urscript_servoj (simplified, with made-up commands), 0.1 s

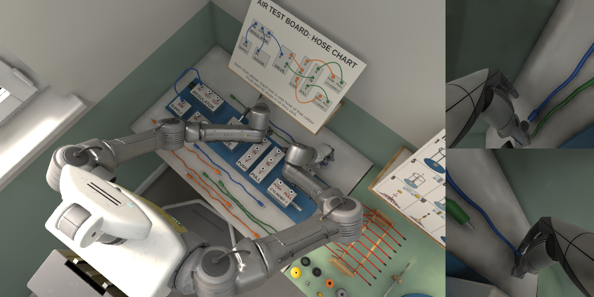R joints 62 46 -108 88 26 -72 94, 655 -349 733, -11 -49 -86, 98 -22 0, 0, tips 18 41 122, 19 65 123, 7 47 70, -11 45 62. L joints 47 1 -58 53 -6 -73 48, 729 18 752, 7 47 -88, -99 16 0, 33, tips 14 -17 124, 16 -85 126, 7 -47 80, -11 -44 72. Torso joints 755. Base. Camera 182 -265 2036, 22 23 -95, 56 -83 -7
right: servoj([1.0796, 0.8020, -1.8918, 1.5400, 0.4456, -1.2621, 1.6438])
right: rq_move(255)
right: set_thumb([0.018, 0.041, 0.122])
right: set_index([0.019, 0.065, 0.123])
right: set_middle([0.007, 0.047, 0.070])
right: set_ring([-0.011, 0.045, 0.062])
left: servoj([0.8150, 0.0207, -1.0126, 0.9260, -0.0986, -1.2676, 0.8330])
left: rq_move(174)
left: set_thumb([0.014, -0.017, 0.124])
left: set_index([0.016, -0.085, 0.126])
left: set_middle([0.007, -0.047, 0.080])
left: set_ring([-0.011, -0.044, 0.072])
set_torso([0.755])
set_base([0.000, 0.000, 0.0000])

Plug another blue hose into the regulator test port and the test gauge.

right: set_thumb([0.018, 0.047, 0.121])
right: set_index([0.019, 0.059, 0.121])
right: set_middle([0.007, 0.048, 0.068])
right: set_ring([-0.011, 0.045, 0.061])
left: servoj([0.8164, 0.0132, -1.0151, 0.8998, -0.1003, -1.2561, 0.8442])
left: rq_move(175)
left: set_thumb([0.014, -0.016, 0.124])
left: set_middle([0.007, -0.047, 0.079])
left: set_ring([-0.011, -0.044, 0.071])
set_base([0.000, 0.000, -0.0003])
